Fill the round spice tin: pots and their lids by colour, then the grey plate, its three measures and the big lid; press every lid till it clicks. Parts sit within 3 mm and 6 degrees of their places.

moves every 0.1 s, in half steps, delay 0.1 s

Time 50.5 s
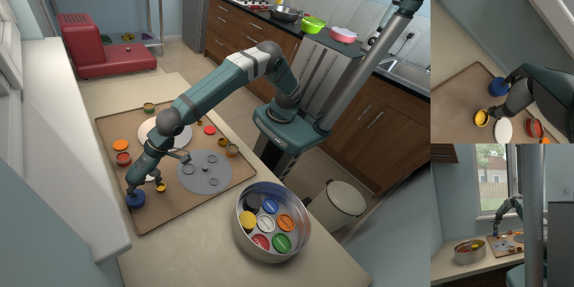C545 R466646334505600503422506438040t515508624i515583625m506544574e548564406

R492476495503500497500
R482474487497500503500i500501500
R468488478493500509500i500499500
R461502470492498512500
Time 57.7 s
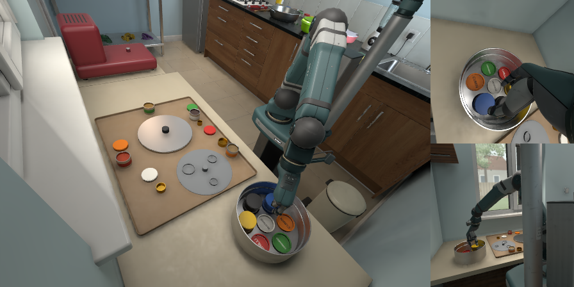C545 R567634326514595527465530411039t515509624i515584625m506543569e590539417

R496472491
R499490496
hold
hold
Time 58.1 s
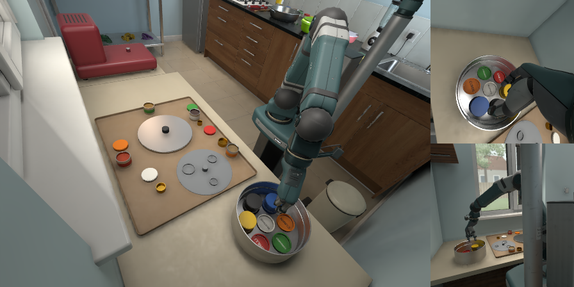C545 R566627324514595526464530411040t515509624i515584625m506544574e590539417

R500498500
R500494500e501492502
R500486500e501484502
R501478502e501476502
R501470502e501468502
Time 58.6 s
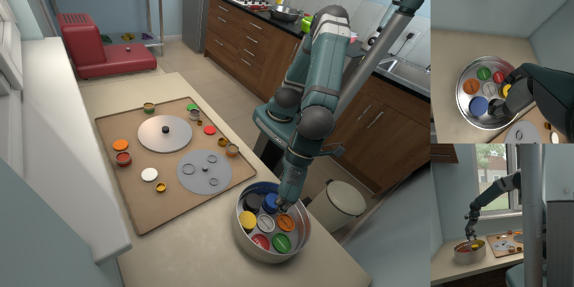C545 R566625324514595526464530411040t515509624i515584625m506544574e590538417

R500462500e500460500
R500456500e500456500
R500450500e501454502
R500442500e501454504
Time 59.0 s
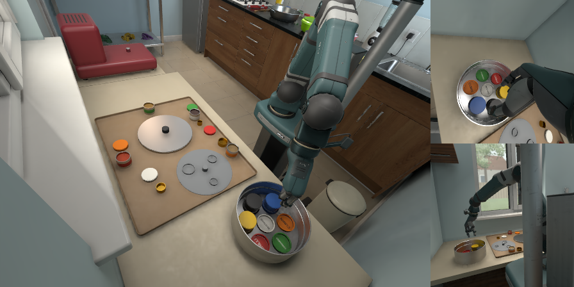C545 R566617324514595526464530411040t515509624i515584625m506544574e590530417

R500448500e501454504
R500452500e501456502
R500456500e500456500
R500454500e500456500
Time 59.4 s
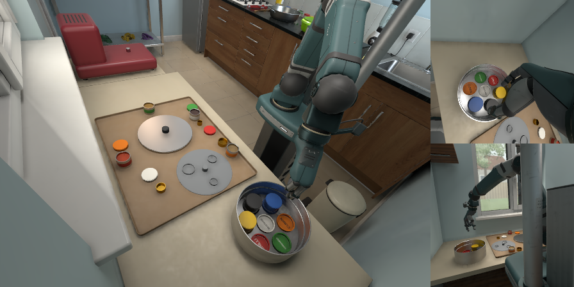C545 R566606324514595526464530411040t515509624i515584625m506544574e590521418

R500460500e500456500
R500458500e500456500
R500456500e500456500
R498454501e501456502
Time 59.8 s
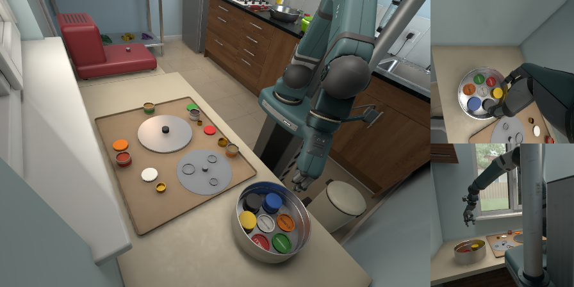C545 R566597324514595526464530411040t515509624i515584625m506544574e590512418

R498458501e500456500
R500456500e500456500
R500456500e500456500
R500458500e500456500
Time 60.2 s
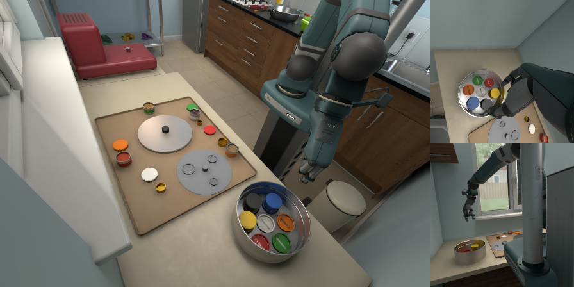C545 R566588324514595526464530411040t515509624i515584625m506544574e590503418

R500456500e500456500
R500456500e501456502
R500456500e501456502
R500456500e501456502
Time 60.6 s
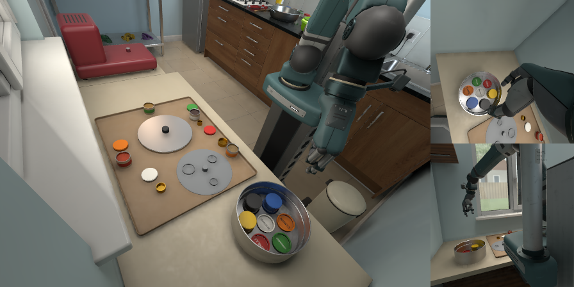C545 R566579324514595526464530411040t515509624i515584625m506544574e590494418

R500458500e500456500
R500456500e501456502
R500458500e500456500
R500456500e500456500
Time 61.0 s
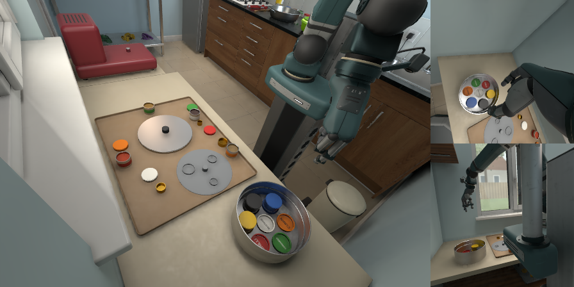C545 R566570324514595526464530411040t515509624i515584625m506544574e590485418

R500456500e500456500
R500454500e501456502
R500456500e501456502
R500456500e501456502
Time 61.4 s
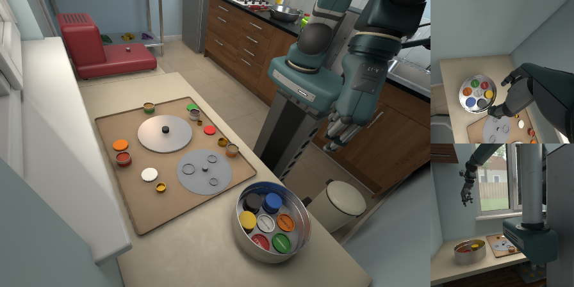C545 R566562324514595526464530411040t515509624i515584625m506544574e590476418

R500456500e501456502
R500458500e501456502
R501458502e501456502
R501458502e500456500
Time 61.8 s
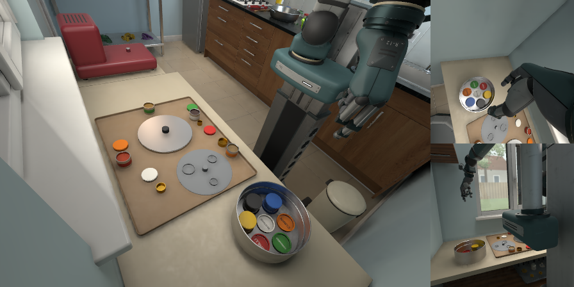C545 R566552324514595526464530411040t515509624i515584625m506544574e590467418

R500460500e500456500
R500464500e499458498
R498472501e499462498
R498480501e499472498
